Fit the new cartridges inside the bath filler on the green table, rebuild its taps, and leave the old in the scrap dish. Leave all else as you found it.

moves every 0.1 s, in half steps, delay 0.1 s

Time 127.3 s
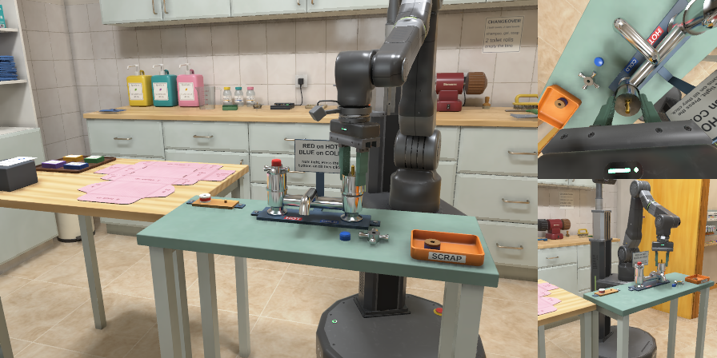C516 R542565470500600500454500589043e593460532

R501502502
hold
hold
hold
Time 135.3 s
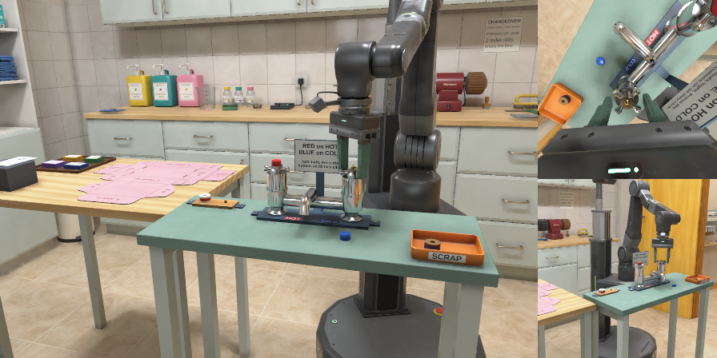C516 R542559470500600500454500589055e594459535

R494454477
R486462454
R478498431
R474536420
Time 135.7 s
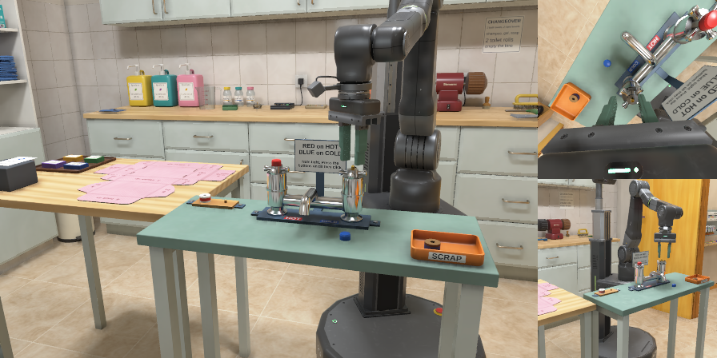C516 R540551463500600500454500589037e592461530

R477568430
R484582450
R492582471
R497572484
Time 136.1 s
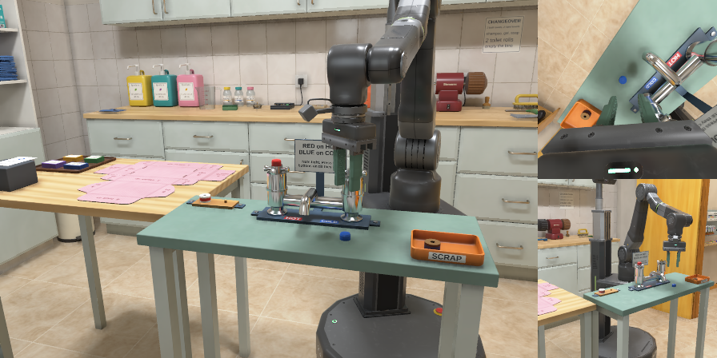C516 R535566450500600501454499589037e585467515

R500558494
R501546497
R502530499
R503518501
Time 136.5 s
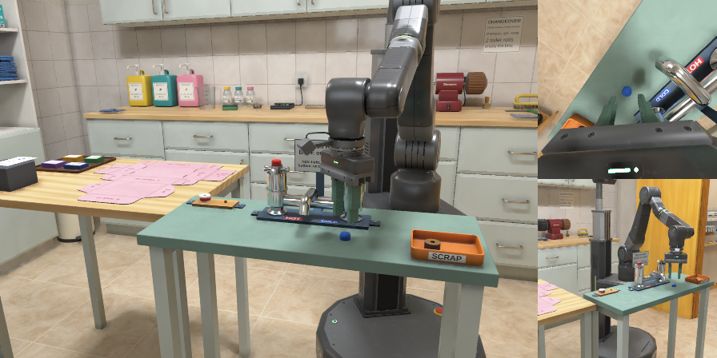C516 R535578448500600500454500589037e583470510

hold
hold
R501498502
hold
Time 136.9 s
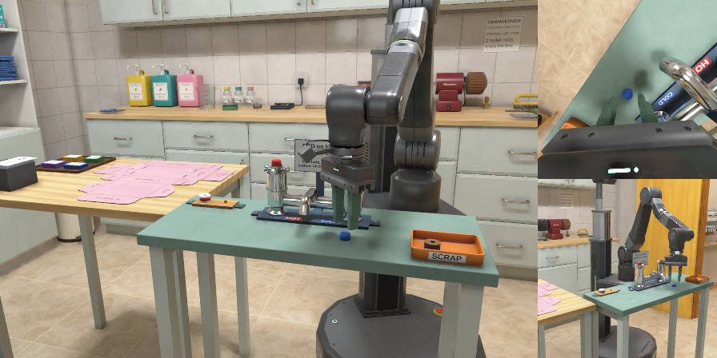C516 R535579448500600500454500589037e583470509

R501500502
R501512502
R501526504
R503526501
R503518501498500501476
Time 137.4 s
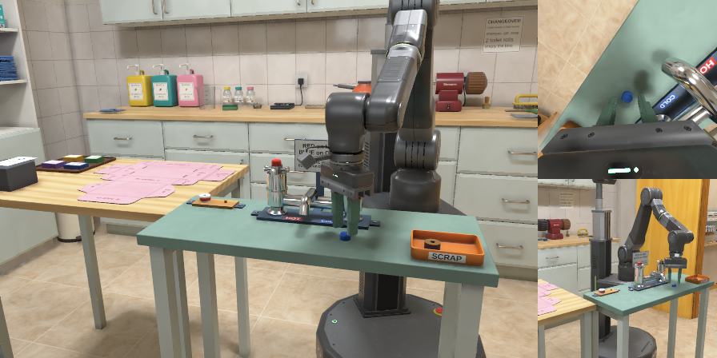C516 R534584448500600500454500589037e582472507

R503510501
R501504502
hold
hold
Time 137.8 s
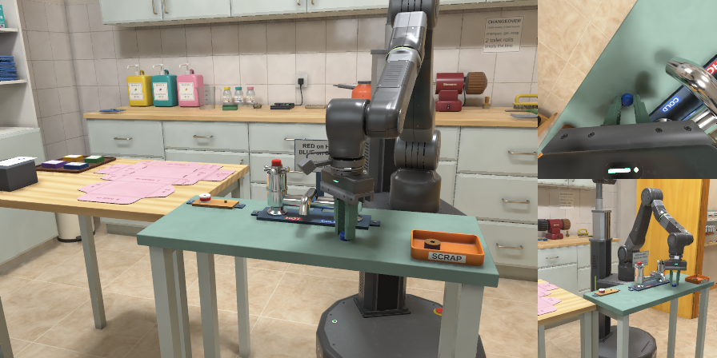C516 R535585448500600500454500589021e581472507

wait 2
R501484504
R501464504
R502436506
R505418509
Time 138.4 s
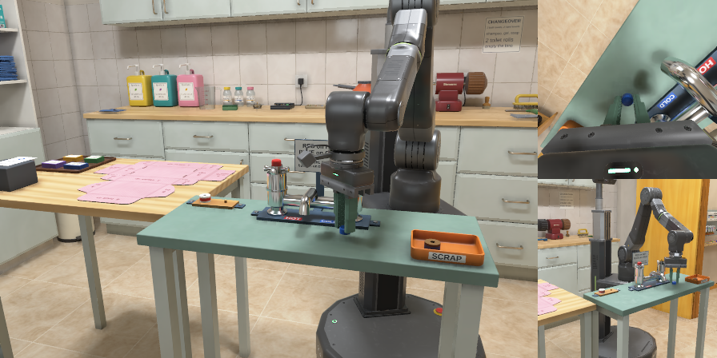C516 R535578448500600500454500589021e583470510

R509406518
R511404530
R513408542
R517418549
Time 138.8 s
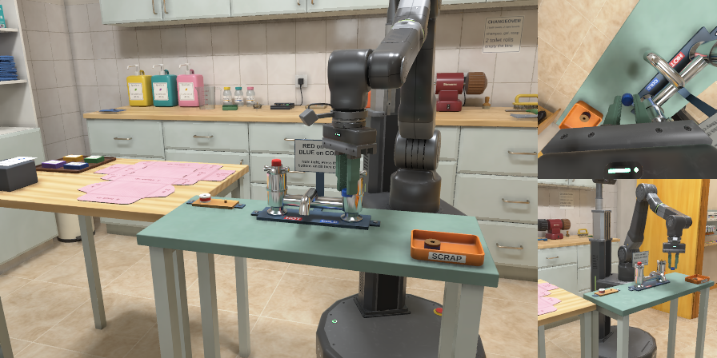C516 R536558454500600499454501589021e589464522

R519436555
R519454559
R518476557
R518496551
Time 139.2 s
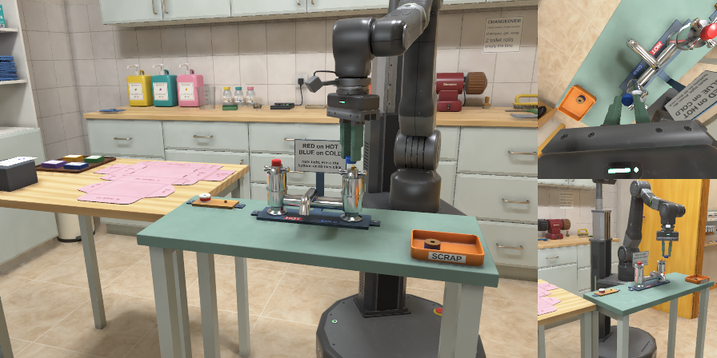C516 R540548466500600499454501589021e594459535

R511516532
R505528515
R501526504
R502518499
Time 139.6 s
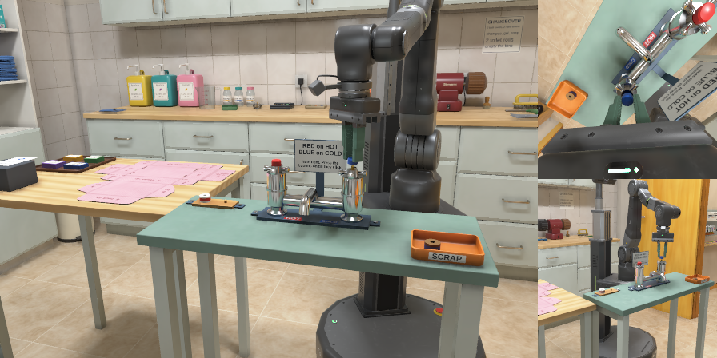C516 R542552470500600500454500589021e596459537

R503510501
hold
hold
hold
R501514502
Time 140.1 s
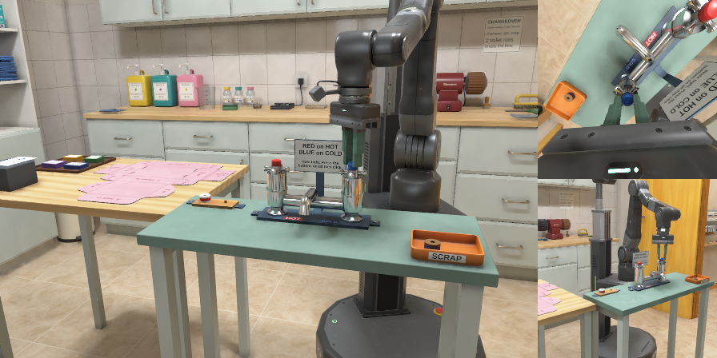C516 R542554470500600499454501589021e595459537

R501528502
R501532502
R501528502502500499490
R501520502502500499490
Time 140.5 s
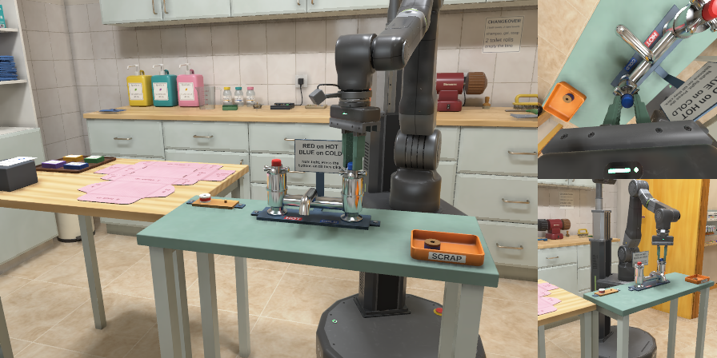C516 R542556470500600499454501589021e595459536

R501518502502500499490
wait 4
R501506502
R501498502
R501496502
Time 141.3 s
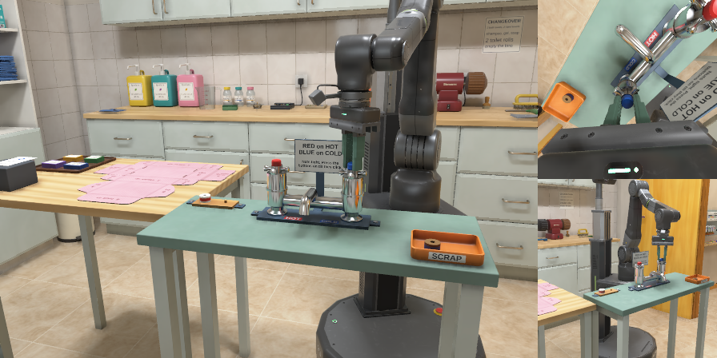C516 R542556470500600500454500589021e595459536

R501494502
hold
hold
hold
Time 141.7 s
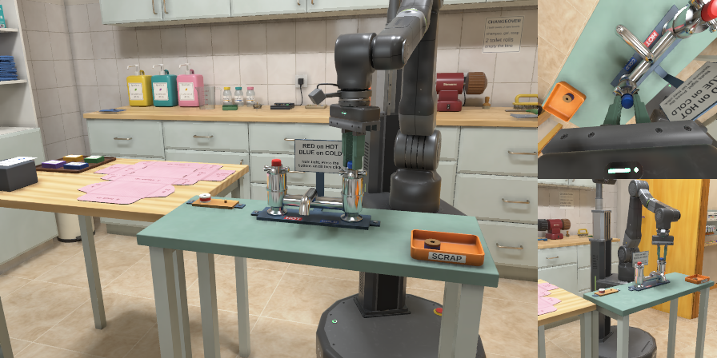C516 R542556470500600500454500589021e595459536

R501502502
R501502502500500500510
R501502502
hold
hold
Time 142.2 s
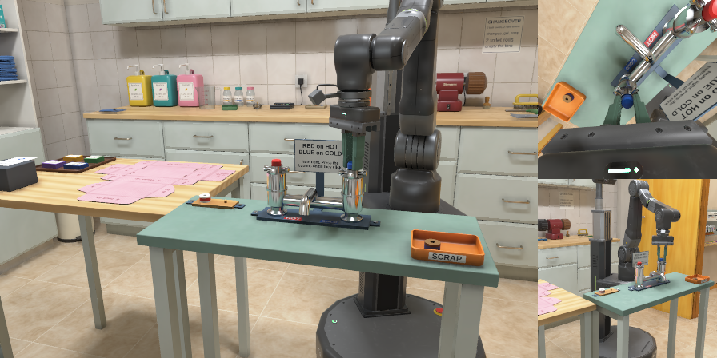C516 R542556470500600500454500589021e595459536

hold
hold
R502498499
R503488501
R503480501
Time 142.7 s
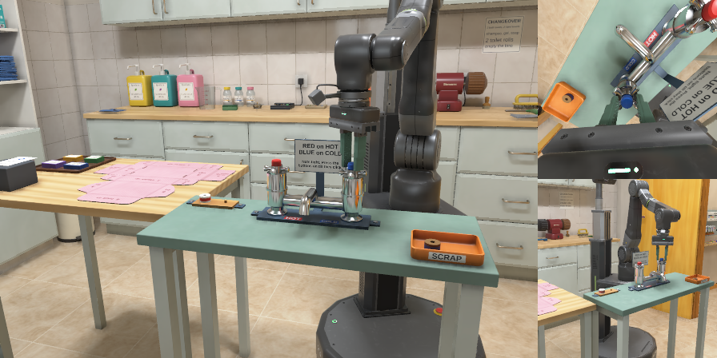C516 R542556470500600500454500589031e595459536

R503476501
R503478501
R503486501
hold
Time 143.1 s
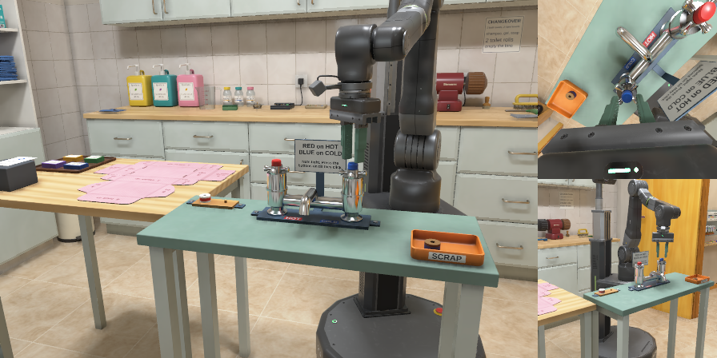C516 R542551470500600500454500589031e596459538

hold
R500500500500500500469
hold
hold
hold
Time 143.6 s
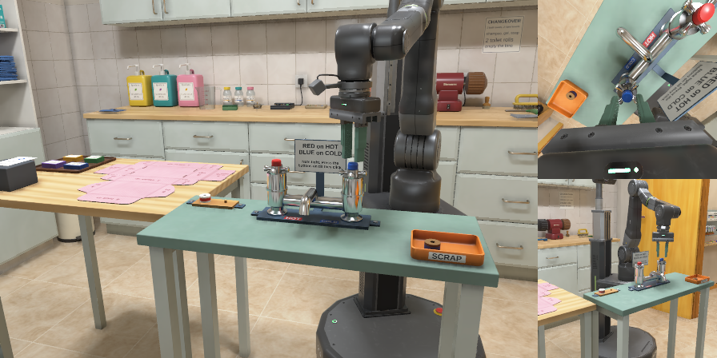C516 R542551470500600500454500589014e596459538

hold
hold
R503500501
R503506501
R503512501
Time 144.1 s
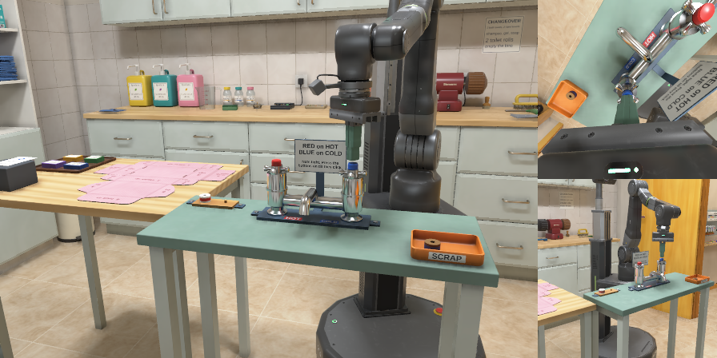C516 R542551470500600500454500589000e596459537

R501516502
R501518502
R501526502
R501532502
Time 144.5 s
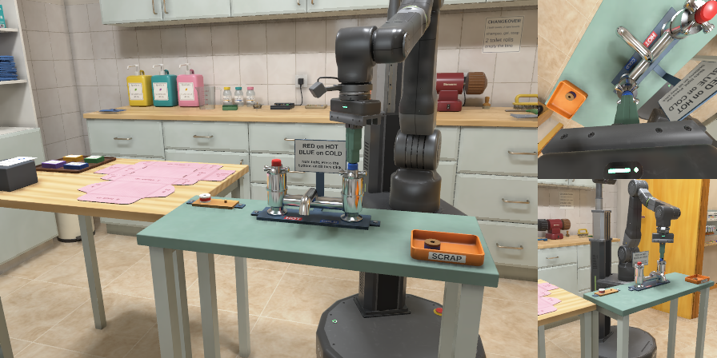C516 R542553470500600499454501589000e595459537

R501532502
hold
hold
R501520502
R501508502
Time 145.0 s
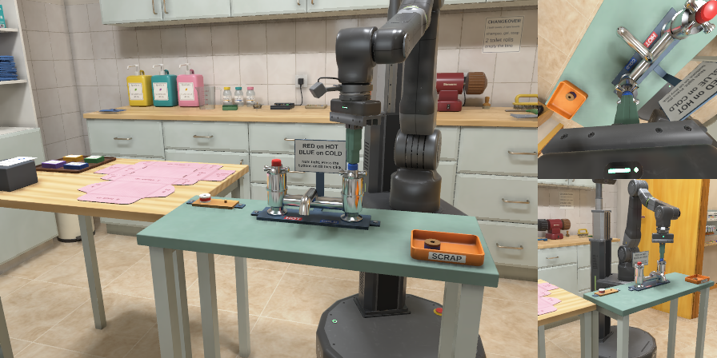C516 R542553470499600499454501589000e595459537

R501498502
R501492502502500499531
R501490502
hold
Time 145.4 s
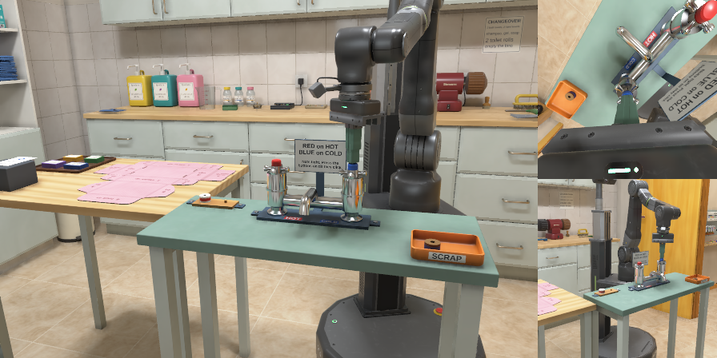C516 R542552470500600500454500589000e595459537

hold
hold
hold
R503502501
R503510501
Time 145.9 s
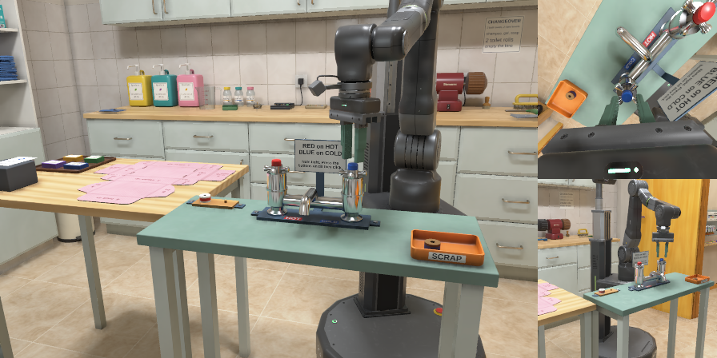C516 R542552470500600500454500589031e596459537

R502516499
R500516500
R501512502500500500482
R501508502
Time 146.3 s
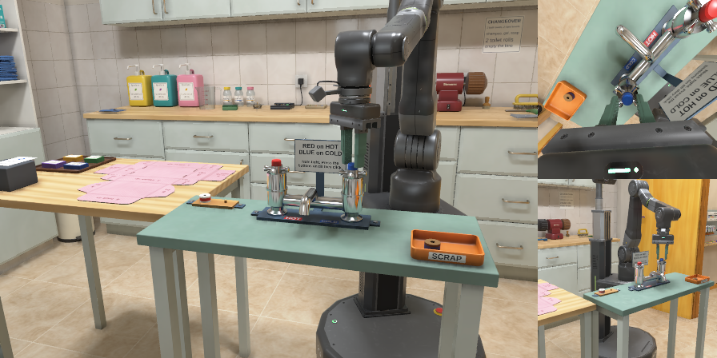C516 R542555470500600500454500589031e595459536

hold
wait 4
R501498502500500500490
R501496502
hold
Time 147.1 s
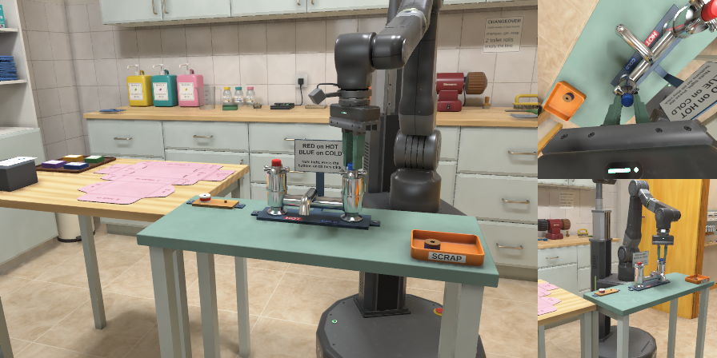C516 R542555470501600500454500589021e595459536

R501494502
hold
hold
R501496502
R501498502501500502516
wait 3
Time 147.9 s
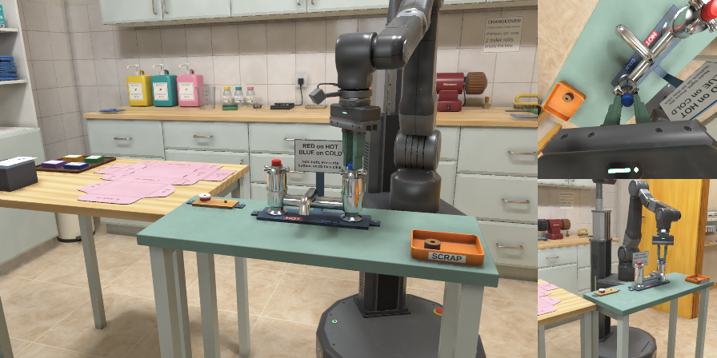C516 R542555470500600500454500589037e595459536

R503500501
hold
R503496501
R501482502
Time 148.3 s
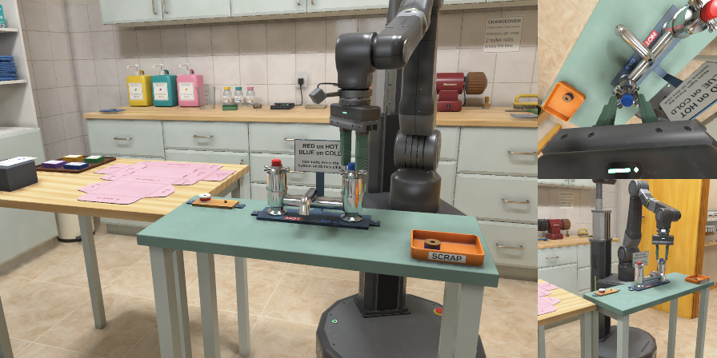C516 R542555470500600500454500589037e595459536

R493468505
R468464511
R442470521
R417480529
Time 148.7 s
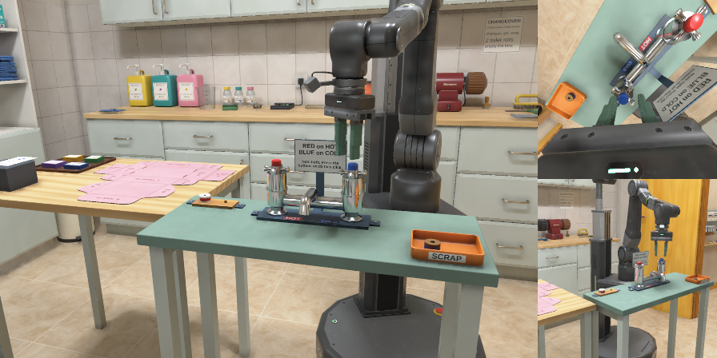C516 R535548472500600500454500589037e594459537

R405486532
R405492532
R413496529
R425498527
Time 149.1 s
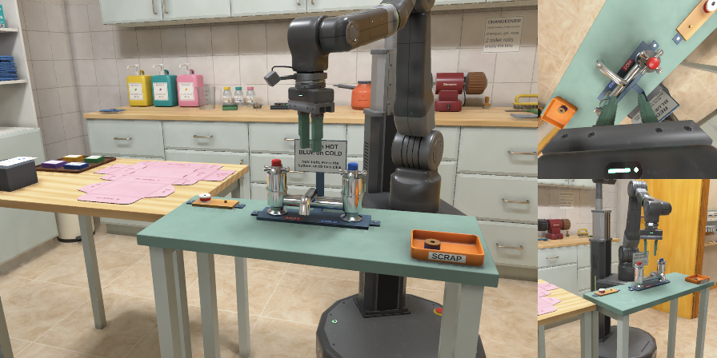C516 R515547479500600500454500589037e585461533

R436500523
R451502517
R462502513
R475502509
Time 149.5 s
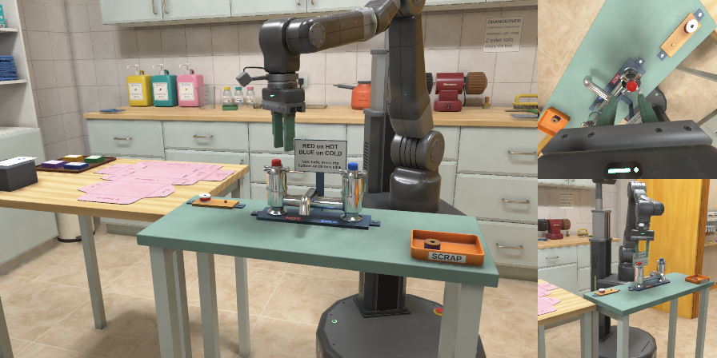C516 R504547483500600500454500589037e579463531

R487502505
R495500504
hold
hold
